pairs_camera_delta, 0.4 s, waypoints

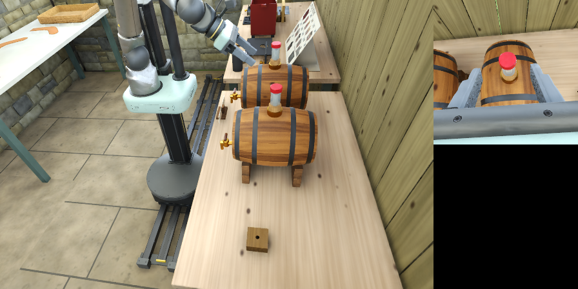R 108 -274 814, 81 49 31, -15 70 -70, 62. Base. Camera 868, -10 -72 -69

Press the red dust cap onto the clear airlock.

done
